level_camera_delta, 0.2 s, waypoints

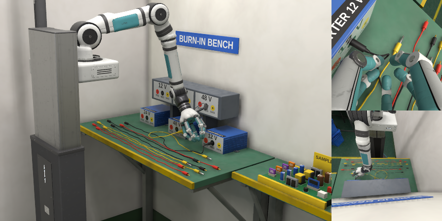R 164 675 2070, 39 77 -51, -90 20 -39, 26, tips 0 -21 146, 20 -7 147, 13 17 147, -13 17 147, -20 -7 147. Base. Camera 752, 0 25 97, 100 -1 0

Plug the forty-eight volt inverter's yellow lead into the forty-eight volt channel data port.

R499500493500500500501t500500500i500500501m500500500r499500500l500500500 B500500500
